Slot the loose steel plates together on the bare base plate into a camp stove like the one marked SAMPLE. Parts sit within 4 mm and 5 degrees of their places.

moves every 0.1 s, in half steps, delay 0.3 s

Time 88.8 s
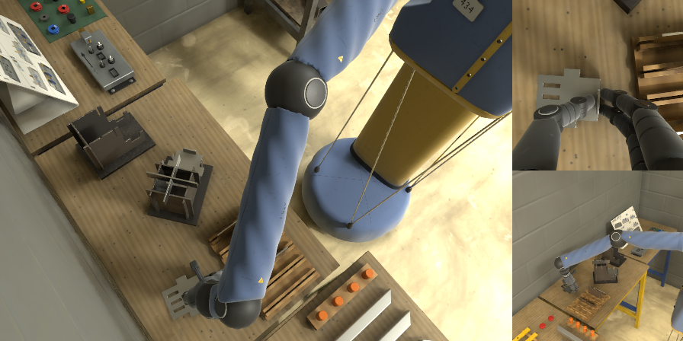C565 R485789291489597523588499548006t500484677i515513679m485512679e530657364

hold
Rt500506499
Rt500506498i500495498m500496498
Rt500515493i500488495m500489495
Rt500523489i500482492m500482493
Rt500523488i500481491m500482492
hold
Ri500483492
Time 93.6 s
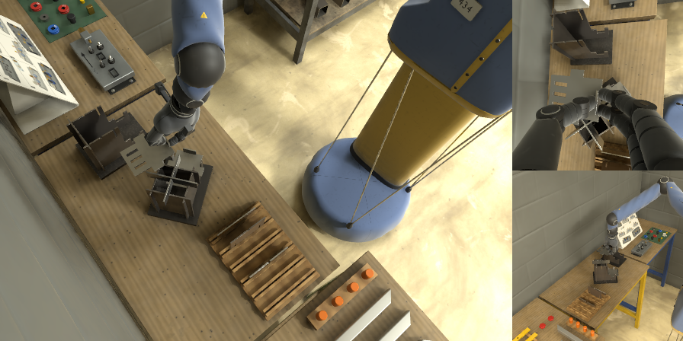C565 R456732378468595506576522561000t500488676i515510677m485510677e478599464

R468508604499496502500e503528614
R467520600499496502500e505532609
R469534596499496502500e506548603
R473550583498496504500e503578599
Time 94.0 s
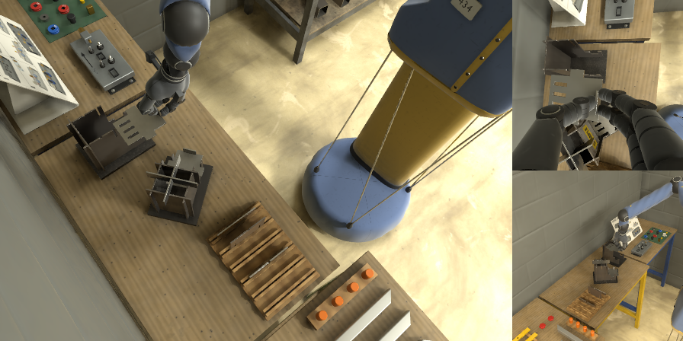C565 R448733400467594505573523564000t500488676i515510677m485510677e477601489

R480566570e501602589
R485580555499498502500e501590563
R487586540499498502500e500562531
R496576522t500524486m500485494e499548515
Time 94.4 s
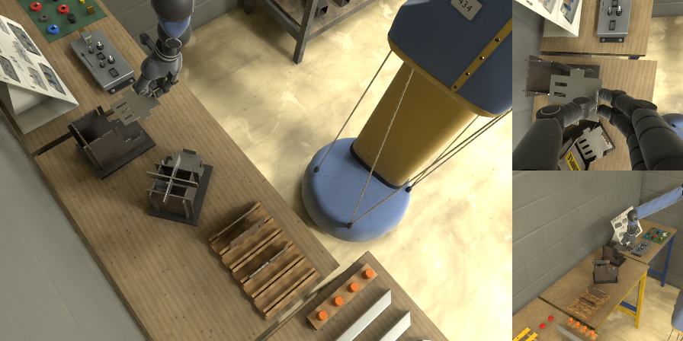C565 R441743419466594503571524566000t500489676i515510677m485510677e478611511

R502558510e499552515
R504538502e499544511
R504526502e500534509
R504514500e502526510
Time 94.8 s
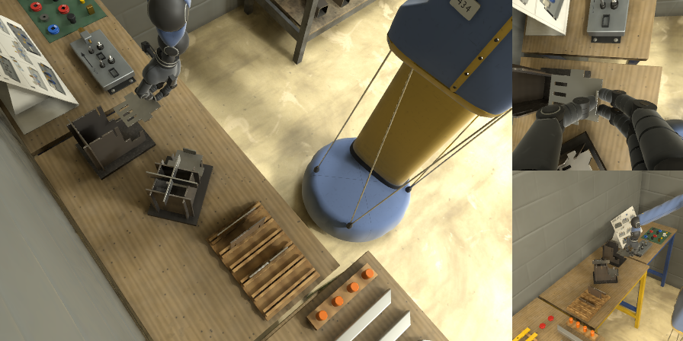C565 R438760427466594503571524567000t500489676i515510677m485510677e478625518

R504508502e502522510
R503504499e502524510
R503500499e501518507
Re500512504
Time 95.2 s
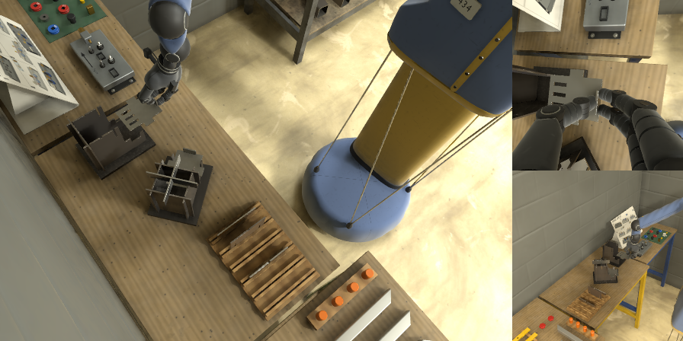C565 R438766428465594503571524566000t500489676i515510677m485510677e478632520

hold
hold
hold
hold
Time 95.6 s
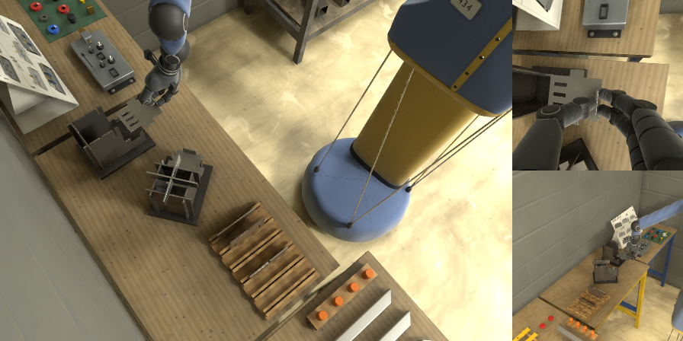C565 R438767428465594503571524566000t500489676i515510677m485510677e478635520

hold
R503494499
R504494497
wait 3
R497496492499500502500
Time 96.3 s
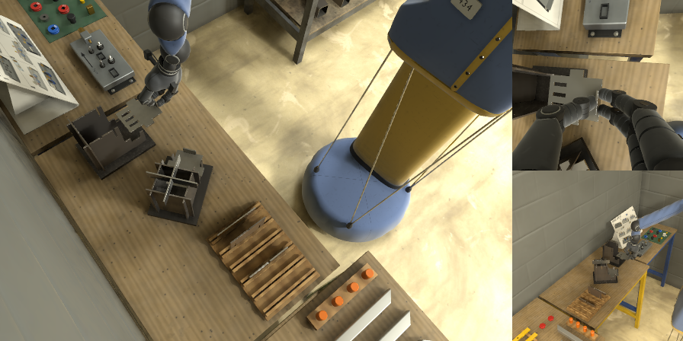C565 R438767427465594503571524566000t500489676i515510677m485510677e478635520

R492498485
R491498482t500525486i500487495
R494498488499500502500
R497496492
R498496495
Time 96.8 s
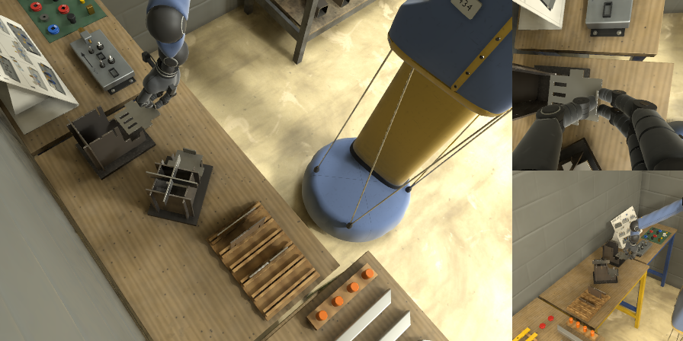C565 R437768425465594503571524567000t500489676i515510677m485510677e477636518

hold
R502496496499500502500
R504494497
hold
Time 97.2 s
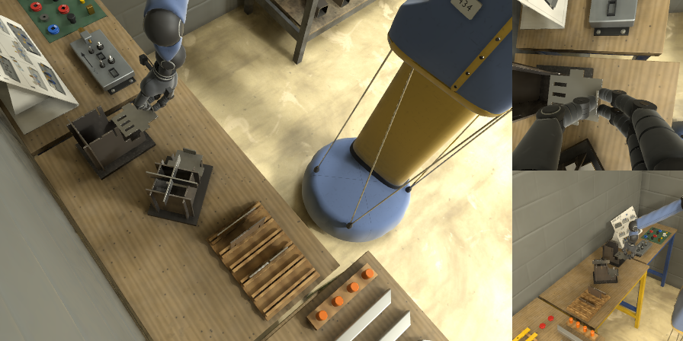C565 R435768423465594503571525566000t500489676i515510677m485510677e477636516

hold
hold
R502496501
R501498498
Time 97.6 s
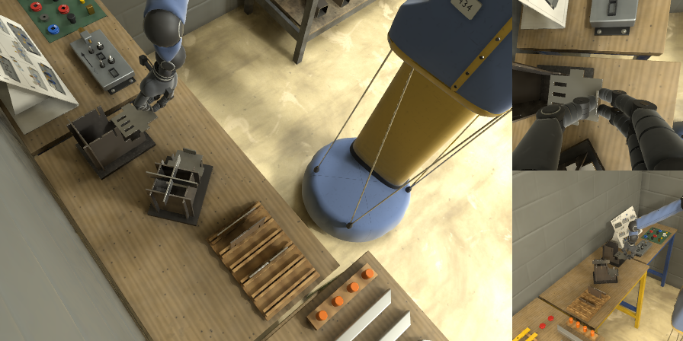C565 R435768423465593503571525566000t500489676i515510677m485510677e477636516

R498498495
R494496490
R486494487
R484494483
R485494481
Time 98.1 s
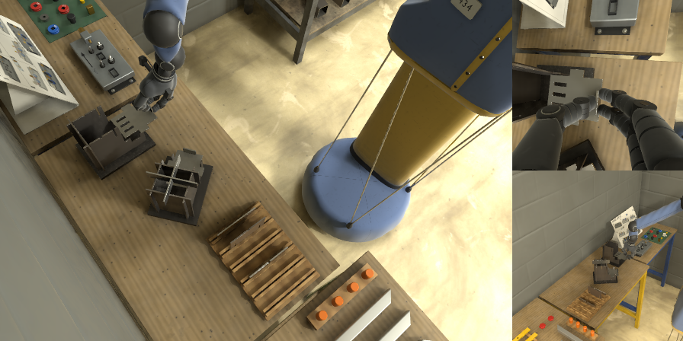C565 R435769423465593503570525566000t500489676i515510677m485510677e476636515

R484494479t500522487i500485494m500480492
R484494479i500483493m500477491
R487494481
hold
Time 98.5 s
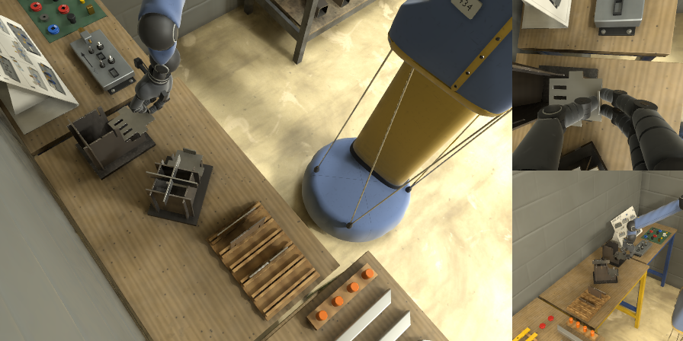C565 R432769421465594503571524567000t500492675i515512678m485514678e476636512

R494492488t500519488m500475489
hold
R497494492
hold
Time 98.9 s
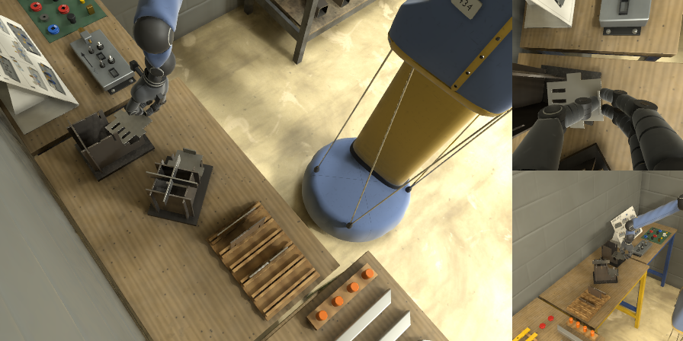C565 R429770419465594503570524567000t500493674i515512678m485516679e475637510

hold
hold
R506492496
R513490502
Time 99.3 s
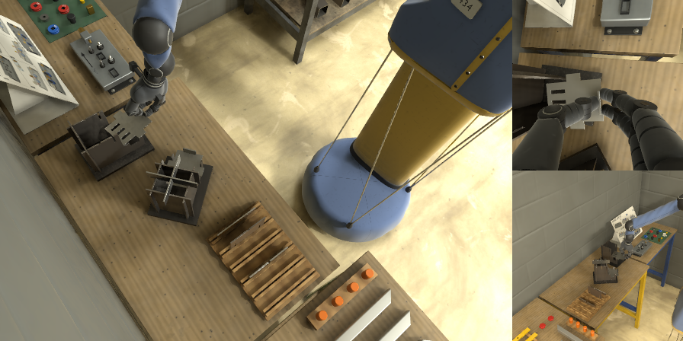C565 R429770419465594503570524567000t500493674i515512678m485517679e475637510

R518490509
R522488515e501496516
R523490516
R520490514m500479491
R516494512
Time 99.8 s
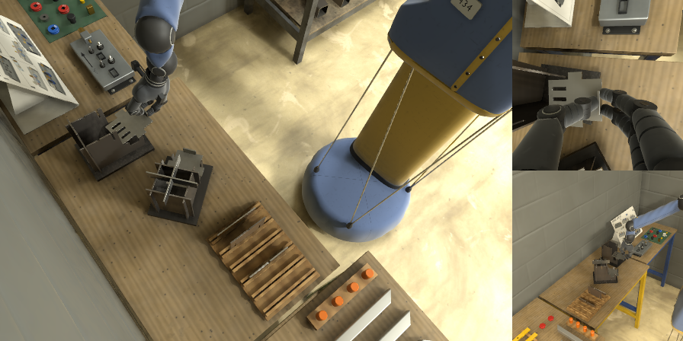C565 R431769419465594503570524567000t500491675i515511678m485514678e475637511

R511494510
R510494507
hold
hold
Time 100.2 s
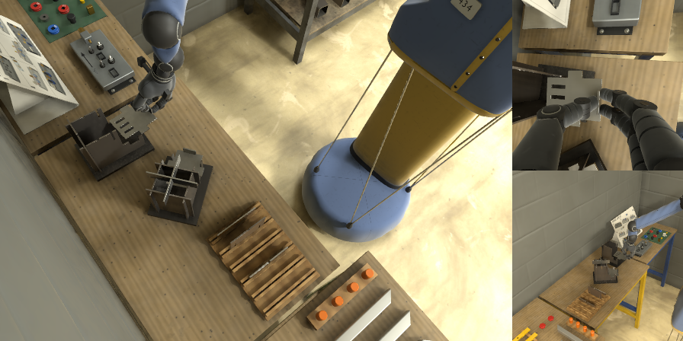C565 R434769422464593502570525567000t500491675i515511678m485513678e476636515

R504494500
hold
R504494500
hold
R504494495501506498500
R507492490502510496500
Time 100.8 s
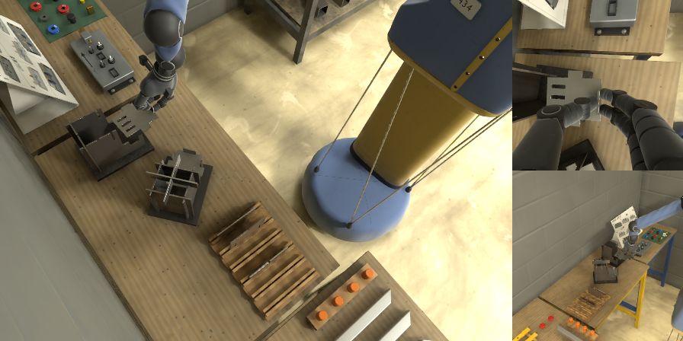C565 R435768423465593503570525566000t500491675i515511678m485513678e477636516

R508492488503512495500
R506494492503512495500t500520489m500479490
R507494490503512495500
R505494489502510496500
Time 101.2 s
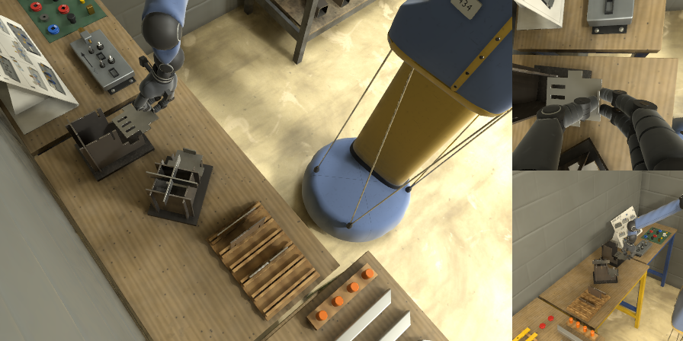C565 R436768422467594505574523563000t500491675i515511678m485513678e476636513

R501494489501506498500
R495496491
R495496491
R498494495
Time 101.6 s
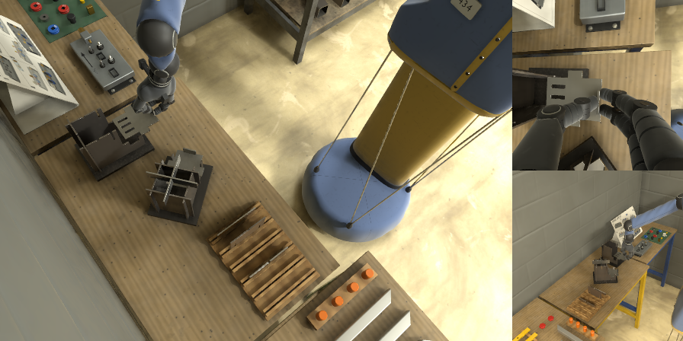C565 R436768420471595509580518558000t500491675i515511678m485513678e475635507

R499494497
hold
hold
R503494499
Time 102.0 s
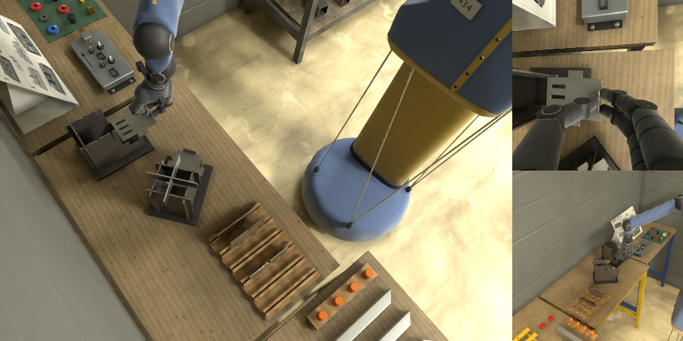C565 R435768419472595509580518558000t500491675i515511678m485513678e474635505

hold
hold
R501494498
R499494497
R498494495
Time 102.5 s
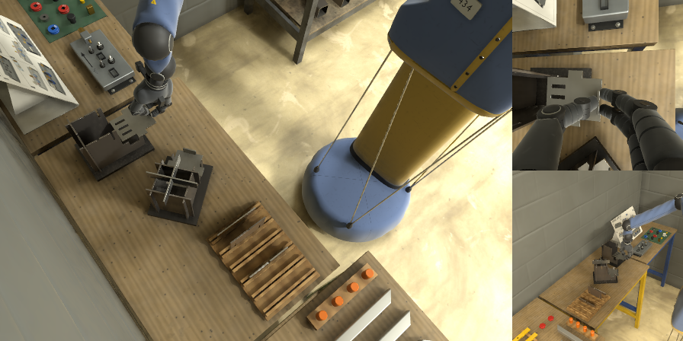C565 R434768418472595509580518558000t500491675i515511678m485513678e474635505

R496494494
R496494494
R497494496
R499494497
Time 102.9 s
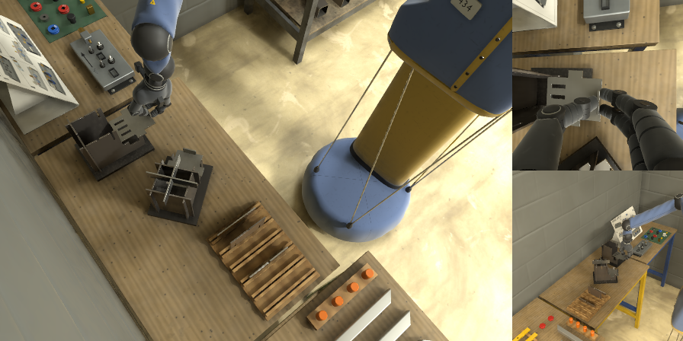C565 R434768418472595509580518558000t500491675i515511678m485513678e474635504

hold
hold
hold
R498494495
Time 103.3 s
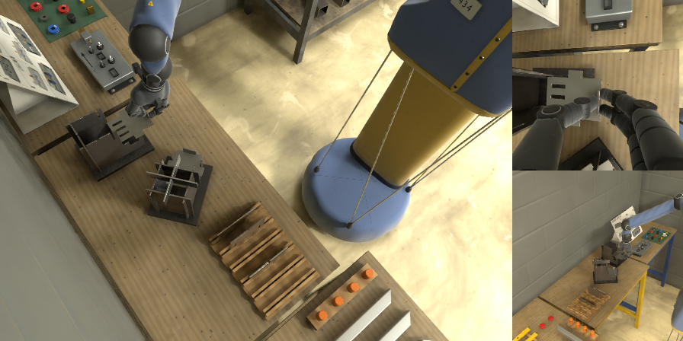C565 R432768417472595509580518558000t500491675i515511678m485513678e474636503

R492494489
R489496486t500519490i500483492m500478490
R488496488
R489496490
R495494493
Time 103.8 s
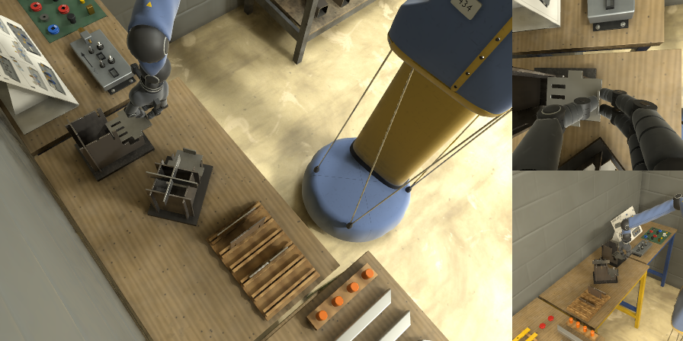C565 R432768416472595509580518558000t500491675i515511678m485513678e473636502

R498494495e497500488
R500494496e496498485
R501496498
hold
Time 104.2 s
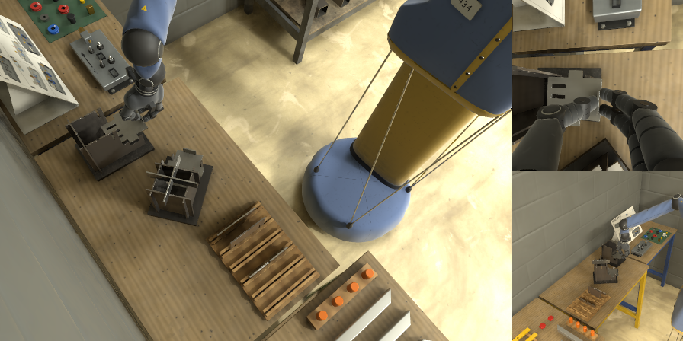C565 R429769414472595510580518558000t500491675i515511678m485513678e473636499

hold
hold
R504496500
R505500503
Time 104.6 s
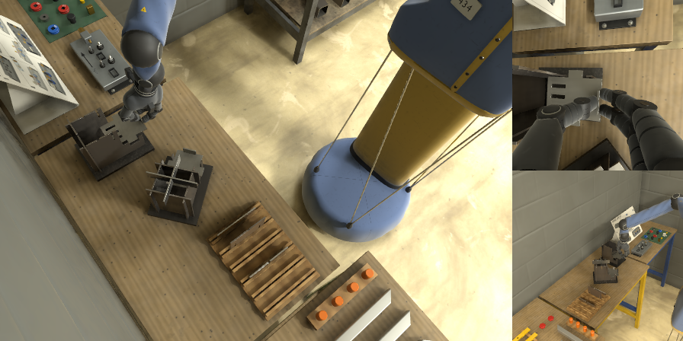C565 R428769413472595509580518558000t500490675i515511678m485513678e473635498

R505500503500498500500
R505498503
hold
R504496502
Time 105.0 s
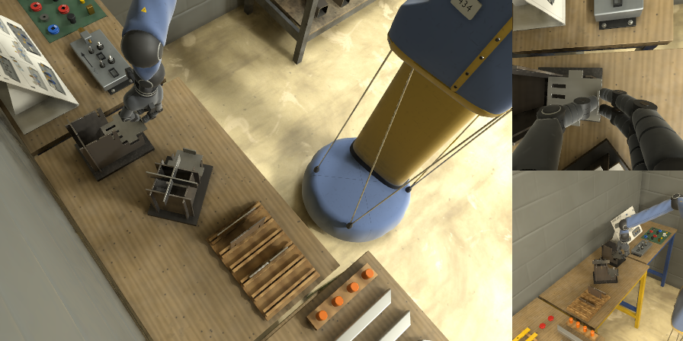C565 R428769413472595509580518558000t500490675i515511678m485513678e473635498

hold
hold
hold
R504494497498500504500
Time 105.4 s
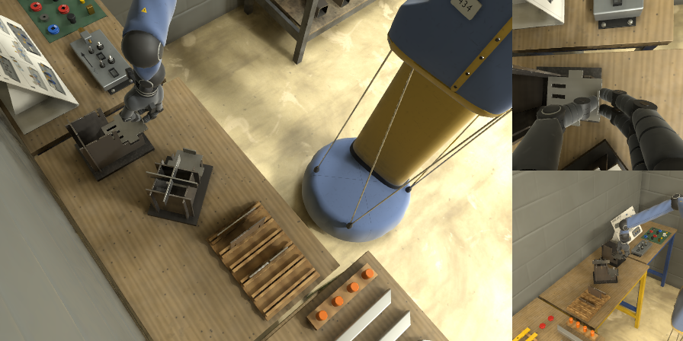C565 R428770414472596509579517558000t500490675i515511678m485513678e473636499

R504496497
R503498499498500504500
R503502499
R504506500
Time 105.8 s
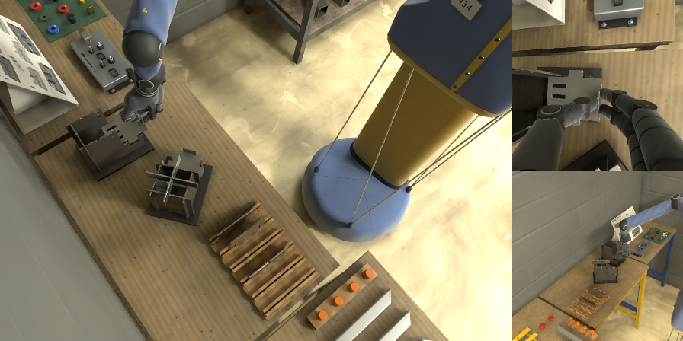C565 R428770414471595509579518558000t500491675i515511678m485513678e473636499

R504510500
R503516499
R503518499
R501516498
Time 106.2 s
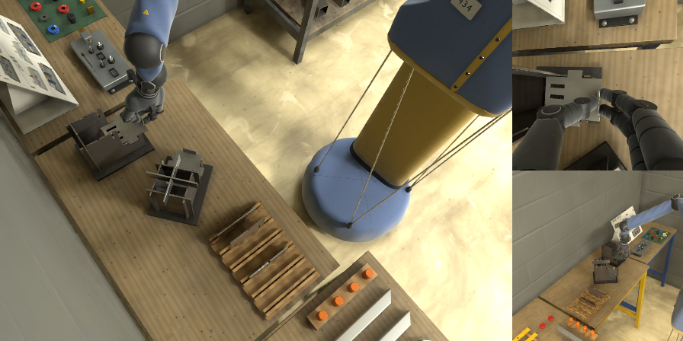C565 R428772414470595509579519558000t500491675i515511678m485512678e473636499

R501510498t500517491i500481491m500479489
hold
hold
hold
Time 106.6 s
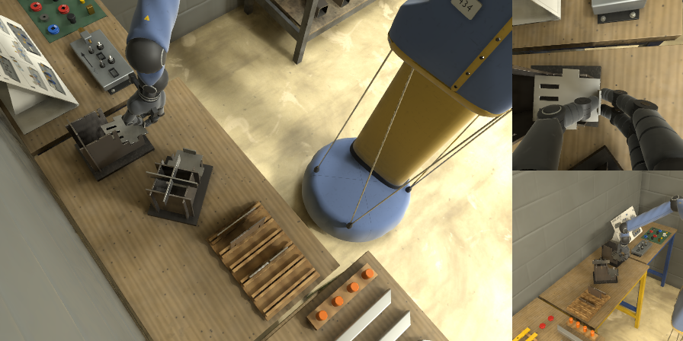C565 R428776414470595509579519558000t500492674i515512678m485512678e473639498

R503496499
R504496500
hold
R504496500
Rt500516493i500480491m500478489
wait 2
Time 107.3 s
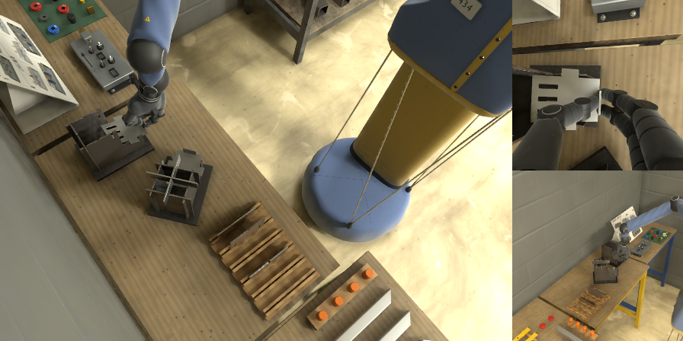C565 R429777414470595509579520558000t500492674i515512678m485512678e473639498

R504496502
hold
R504496502
hold
Rt500519490i500483492m500479490
hold
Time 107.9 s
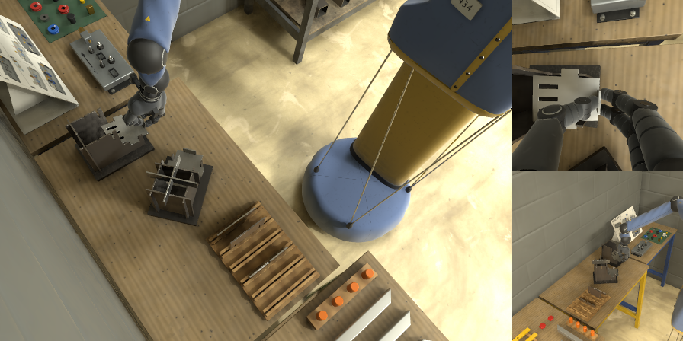C565 R429777414470595509579520558000t500491675i515512678m485512678e473639498

hold
R504496502500500500500t500510495i500491496m500489495
Rt500500501i500499500m500499500
Rt500499500i500502500m500501500
Rt500498500i500503500m500503500
Rt500497499i500504500m500504500
Rt500493499i500507500m500508500
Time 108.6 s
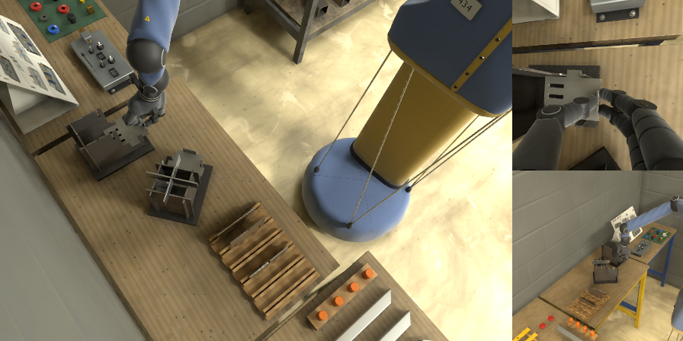C565 R429777414471595509579519558000t500489676i515511678m485511678e473639498

Rt500492500m500506500
Ri500505500
Rt500498500
hold
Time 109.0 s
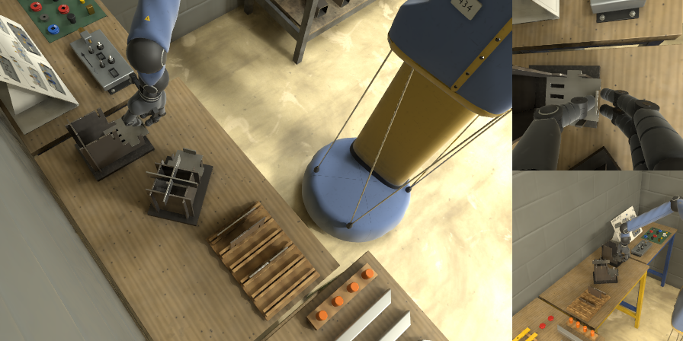C565 R429777414470595509579519558008t500484676i515515678m485516678e473639498

hold
hold
R503482499
R504464500
R504442500
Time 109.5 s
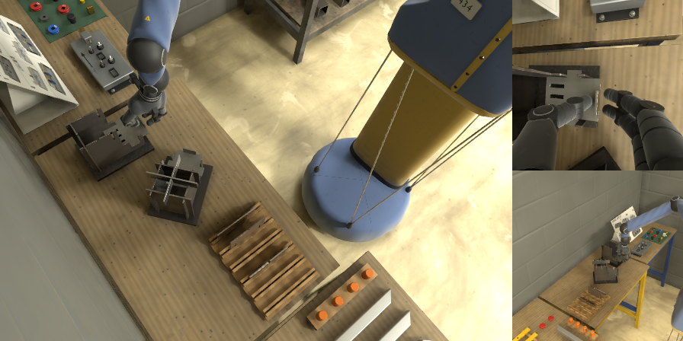C565 R429777414470595509579519558018t500479676i515520678m485520678e473639499

R505424498500498500500e502468510
R515408487503490499500
R528400474504480500500
R547406458504472500500
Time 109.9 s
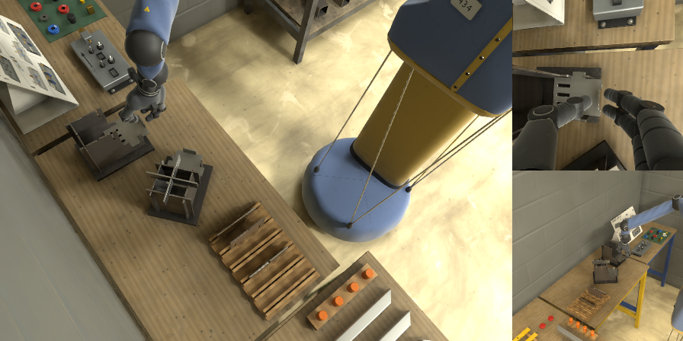C565 R429769414470595508579520558018t500479676i515520678m485520678e473637501

R558418444504468500500
R569436431507464499500e497468461
R575450427507460499500e496472449
R579462423507456499500e497474447
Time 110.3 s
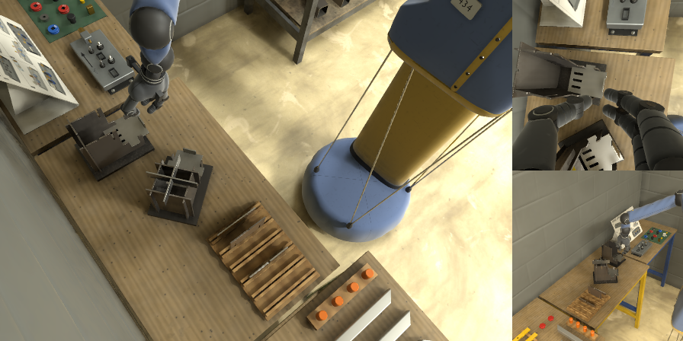C565 R436750408469595505569519570018t500479676i515520678m485520678e474628503

R581472424507454499500
R581478424507452499500
R582482422507450499500
R582488422507450499500e499488437
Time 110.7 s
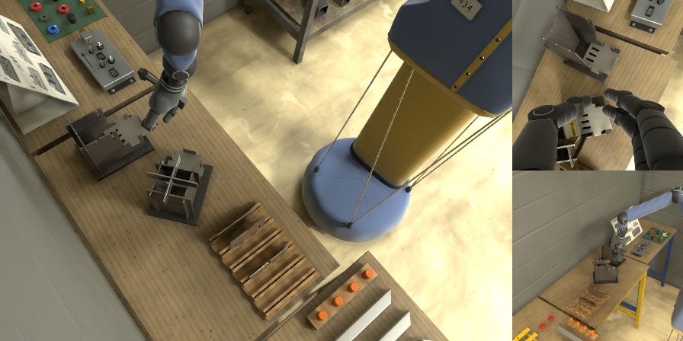C565 R451740392468595500544515588018t500479676i515520678m485520678e473621494

R583492420507450499500e501488434
R583496420505450498500e503492435
R583500420505450498500e503498433
R582502422505452498500e505500429
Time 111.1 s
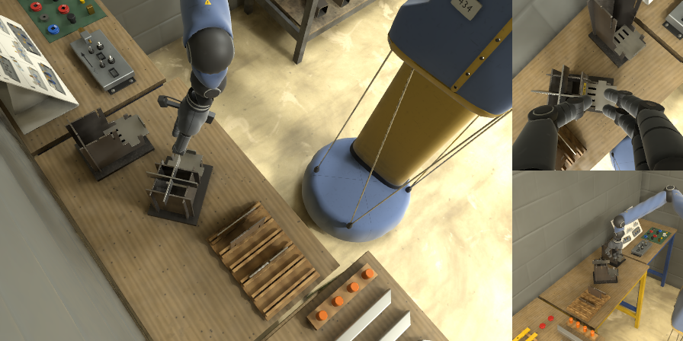C565 R467738375469595494510509599018t500479676i515520678m485520678e473618480

R583504420505454498500e508502424
R582508422505456498500e510504425
R582514422505458498500e512512419
R579522423504462500500e514514420
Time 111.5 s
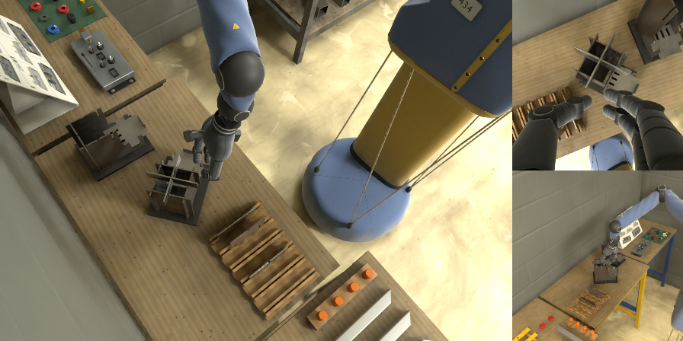C565 R482738360473596489478505597018t500479676i515520678m485520678e474615464

R579530425503466499500e517518419
R574542429503472499500
R566550436503478499500
R549554455500486500500
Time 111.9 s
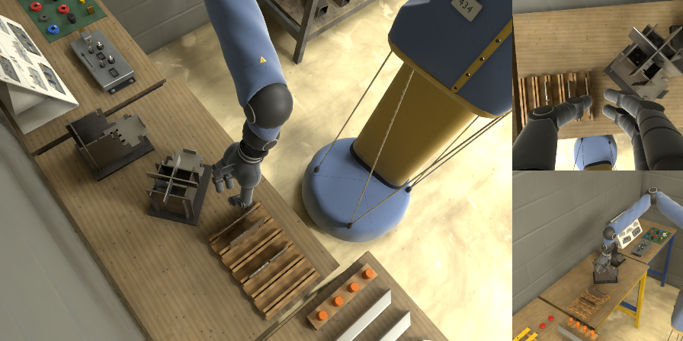C565 R501743341478596485447501585018t500479676i515520678m485520678e477616445

R531550473
R517540488
R509528495
R505516498
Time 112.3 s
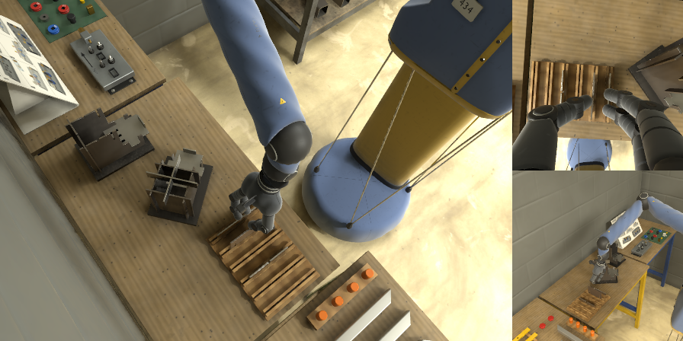C565 R513754329480597484436499577018t500479676i515520678m485520678e482622428

R504510500
R504506500
R503504499
hold
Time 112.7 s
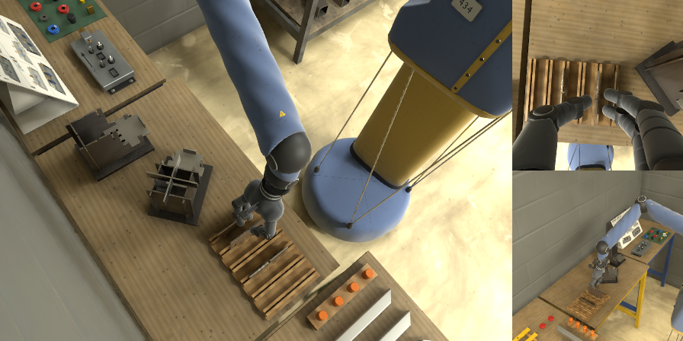C565 R514760328480597484436500577018t500479676i515520678m485520678e482627425

hold
hold
R503510499
R501526498
R500544500500502500500e501528494
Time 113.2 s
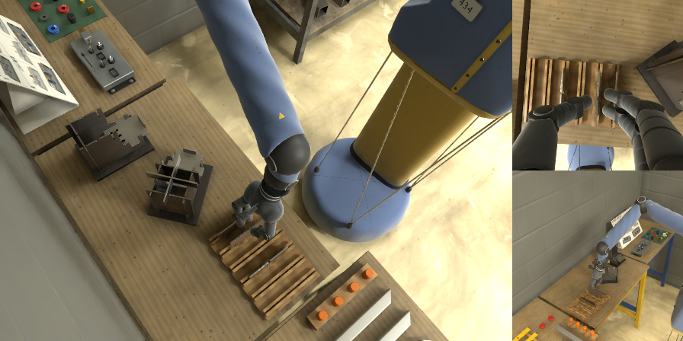C565 R514761328480597483436500577018t500479676i515520678m485520678e482629424

R502550501
R504546500
R504534500
R502522501
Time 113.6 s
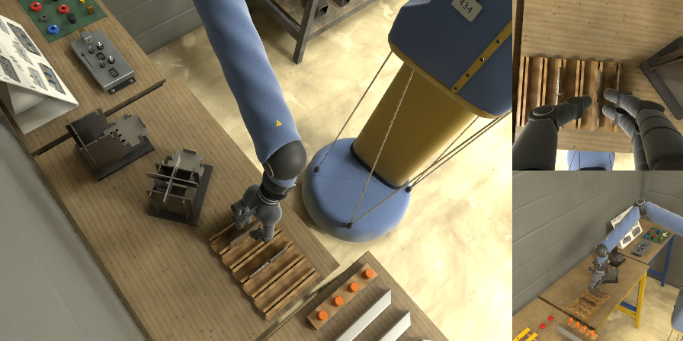C565 R514768328480597484437500577018t500479676i515520678m485520678e482632423

R502514501
R502508501
hold
R503500499
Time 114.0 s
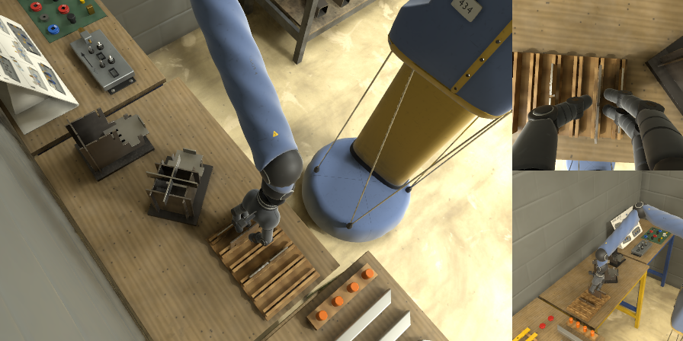C565 R514775328480597484437500577018t500479676i515520678m485520678e483637422

hold
hold
hold
Rt500504500i500495500m500496500
hold
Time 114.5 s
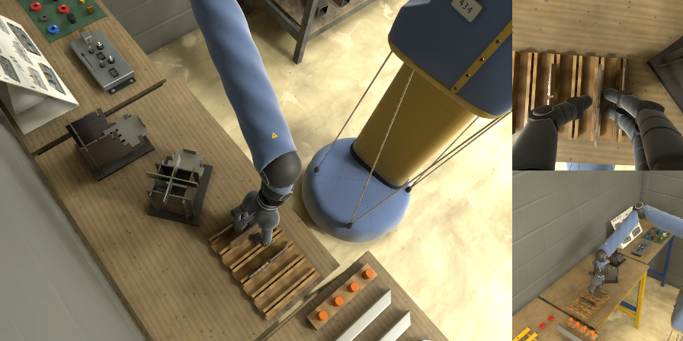C565 R514776327480597484437500577018t500479676i515520678m485520678e483638422

Ri500495500m500496500
Rt500504501i500494500m500495500
Ri500495500
Rt500504500i500494500m500495500
Rt500505500i500494500m500495500
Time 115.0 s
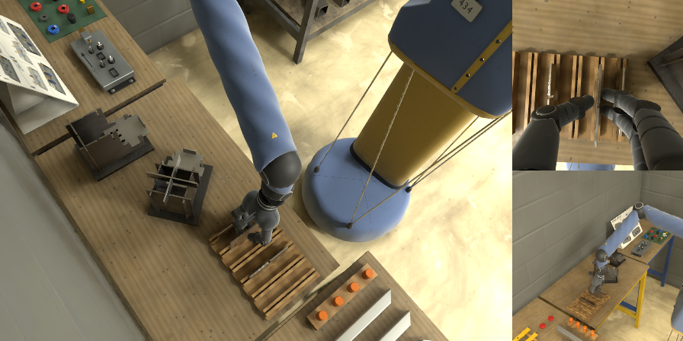C565 R514776328480597484437500577011t500483676i515515678m485516678e483638422

Rt500506500m500495500
Rt500501500i500498499m500498500
R504498502t500509495i500492496m500494497
Rt500517490i500485492m500487493
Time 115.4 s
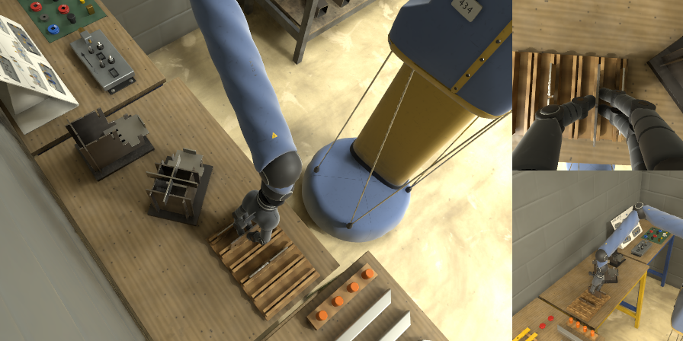C565 R514776328480597484437500577001t500487677i515510679m485511678e483638422

Rt500524487i500480490m500483491
hold
hold
R503490499
R503482499
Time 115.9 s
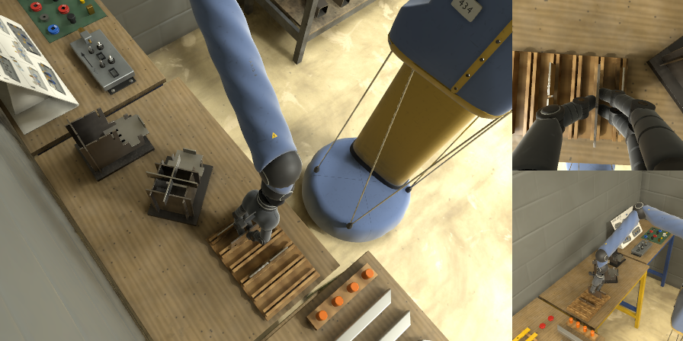C565 R514777328480597484437500578000t500488676i515509678m485509677e483638422

R503470499
R504460500
R504456500
R504460500
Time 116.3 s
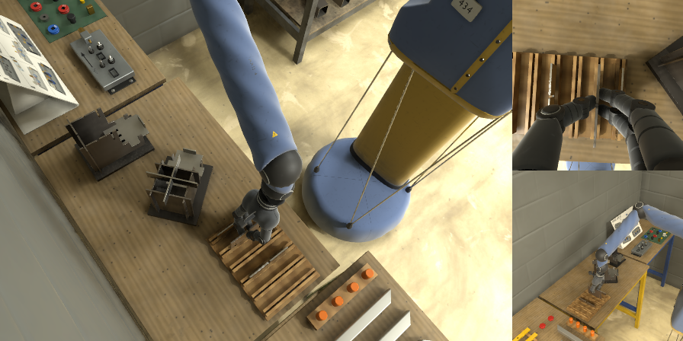C565 R514775328480597484437500578000t500488676i515509678m485509677e483638422

R503470499
R503484499
hold
hold
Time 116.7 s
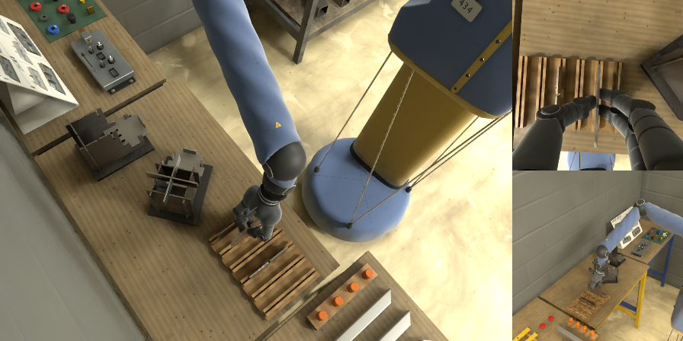C565 R514767328480597483437500577000t500489676i515509678m485509677e482633423

hold
hold
R504496502
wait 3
R503482499
R502466501
